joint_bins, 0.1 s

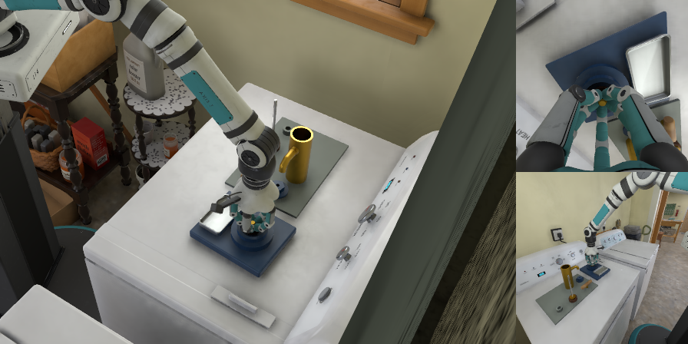R joints 15 64 72 0 44 -95, 682 -164 65, 0 0 -100, 18 98 0, 7, tips 0 -11 145, 11 -4 145, 7 10 145, -7 9 145, -10 -3 145. Torso joints 918. Base. Camera 791 -1041 1190, -8 68 -73, 98 17 5

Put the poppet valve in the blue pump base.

128 128 128 128 128 128 37 128 128 128 128 129 128 128 128 128 129 129 129 128 127 129 128 128 128 128
